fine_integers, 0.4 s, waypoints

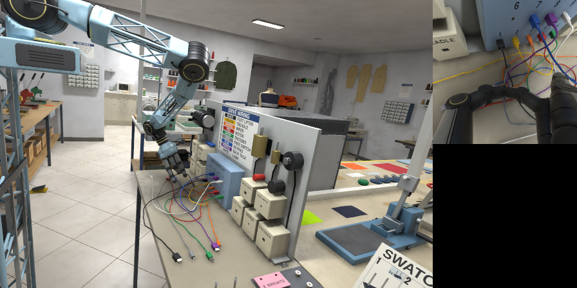R 612 174 96, 48 -33 -81, -37 -92 15, 0, tips 0 -11 160, 30 103 173, 0 7 162, -30 101 174. Base. Camera 230 -982 565, 43 87 -24, 90 -41 11
61185,17411,9551,27337,-4681,8120,0,0,-1116,15955,3034,10338,17323,0,666,16152,-3035,10084,17408,0,0,0

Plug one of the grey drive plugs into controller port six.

59257,18332,9967,28402,-1030,8609,0,0,868,14452,3034,10742,17047,0,-2384,13673,-3034,9961,17479,23,0,-3
